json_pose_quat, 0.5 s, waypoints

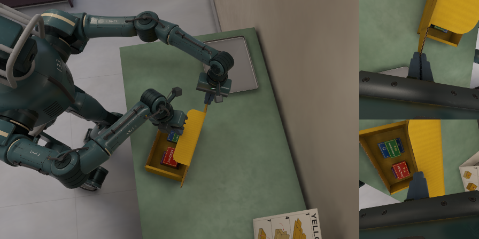R 556 5 1030, 37 0 -93, 93 1 37, 0. L 613 164 988, -10 -21 -97, -99 -9 12, 2. Base. Camera 710 -394 2215, -13 35 -93, 95 31 -2
{"right": {"position": [0.556, 0.005, 1.030], "rotation": [0.135, 0.693, 0.696, 0.131], "gripper": 0.000}, "left": {"position": [0.613, 0.164, 0.988], "rotation": [0.113, 0.739, -0.664, 0.034], "gripper": 0.002}, "base": [0.000, 0.000, 0.000]}

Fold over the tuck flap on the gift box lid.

{"right": {"position": [0.576, -0.083, 1.080], "rotation": [0.024, 0.705, 0.705, 0.069]}, "left": {"position": [0.612, 0.164, 0.988], "rotation": [0.114, 0.737, -0.665, 0.033], "gripper": 0.000}}
